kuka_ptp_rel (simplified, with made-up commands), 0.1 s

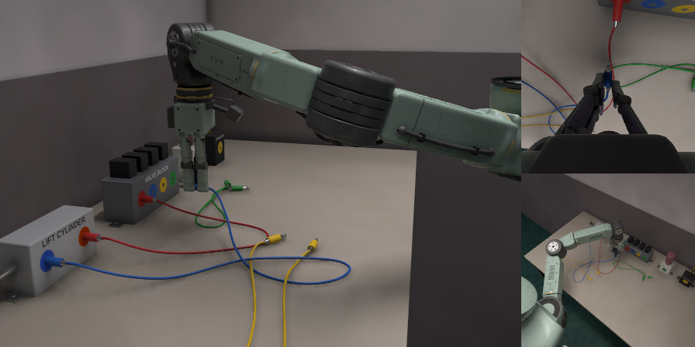R joints -48 105 82 86 76 99 134, 778 31 88, 0 0 -100, 10 -100 0, 12. Torso joints 577. Base. Camera 408 936 380, 26 -93 -28, -96 -27 0

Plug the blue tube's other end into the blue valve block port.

PTP_REL {A1 2.80, A2 -0.88, A3 1.05, A4 -2.52, A5 1.09, A6 -0.75, A7 1.99}
GRIP(0.0)
